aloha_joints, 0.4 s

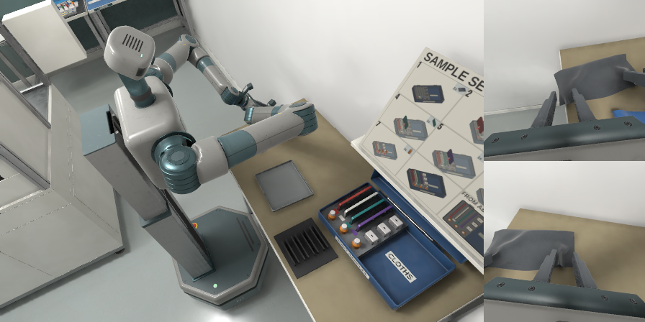R joints 82 -5 -121 100 33 -83 123, 601 110 33, 70 0 -71, 1 -100 0, 40. L joints 70 59 -113 128 6 -66 100, 569 304 32, 70 0 -71, 1 -100 1, 40. Torso joints 749. Base. Camera 135 -803 1078, 12 63 -77, 90 -40 -18
[1.228, 1.029, -1.978, 2.232, 0.098, -1.154, 1.747, 0.31, 1.424, -0.080, -2.117, 1.740, 0.578, -1.451, 2.155, 0.31, 0.749, 0.000, 0.000, 0.000]

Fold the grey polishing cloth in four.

[1.379, 1.041, -1.991, 2.254, 0.380, -1.130, 1.635, 0.31, 1.485, -0.039, -2.028, 1.755, 0.748, -1.400, 2.043, 0.31, 0.749, 0.000, 0.000, 0.000]
